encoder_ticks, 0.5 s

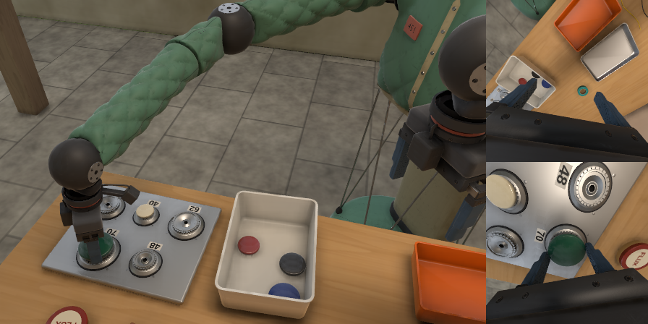R joints 86 -6 -94 38 87 -80 44, 1015 175 48, 9 0 -100, 0 100 0, 69. L joints -1 110 12 125 112 -87 37, 543 484 316, 0 0 -100, 0 100 0, 110. Torso joints 601. Camera 910 761 724, -26 -70 -66, -94 34 0
3028,1979,975,2476,3040,1135,2554,69,2034,3300,2187,3468,3323,1059,2465,110,601

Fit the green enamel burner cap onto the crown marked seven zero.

3021,1979,975,2475,3034,1141,2554,59,2033,3300,2187,3468,3323,1060,2465,110,601
